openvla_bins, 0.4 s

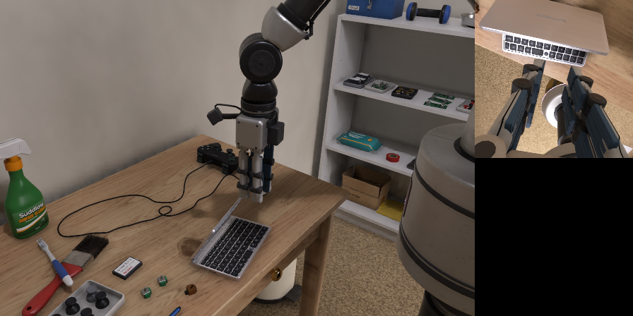R 36 55 830, -1 88 48, 45 -42 79, 30. Camera 1362, 1 -88 -48

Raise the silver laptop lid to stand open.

128 146 122 129 125 128 65
